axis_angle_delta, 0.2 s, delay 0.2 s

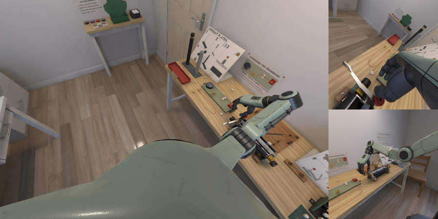R 593 -404 113, -1 0 -100, 70 71 0, 31, tips 25 33 148, 31 83 150, 8 83 150, -13 48 80. Base. Camera 99 11 801, 54 8 -84, 15 -99 0

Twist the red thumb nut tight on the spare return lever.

position: 1.0 -2.0 0.0; rotation: -0.21 -0.87 0.44 0.3; gripper: 3.1; thumb: -0.9 -0.1 0.0; index: 0.0 0.0 0.0; middle: 0.0 0.0 0.0; ring: 0.0 0.0 0.0
base: 0.0 0.0 0.0
